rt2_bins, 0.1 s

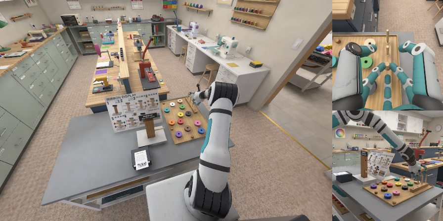R 775 -333 134, 69 1 -72, -58 -59 -57, 57, tips 0 -53 147, 50 -17 147, 7 9 148, -26 36 147, -11 -3 148. Base. Camera 21 162 844, 67 -20 -71, -28 -96 0

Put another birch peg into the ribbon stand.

0 124 133 133 135 130 126 169 128 128 128 128 128 128 128 128 128 128 128 128 128 128 128 128 128 128
